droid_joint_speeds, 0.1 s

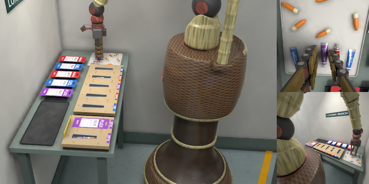R joints 28 34 38 79 0 30 149, 552 -275 26, -1 1 -100, -5 100 1, 23. Torso joints 237. Camera 339 1397 871, -1 -84 -54, -100 -1 3

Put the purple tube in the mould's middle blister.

[0.00, 0.01, 0.01, 0.00, 0.00, -0.02, 0.00, 0.83, 0.000]
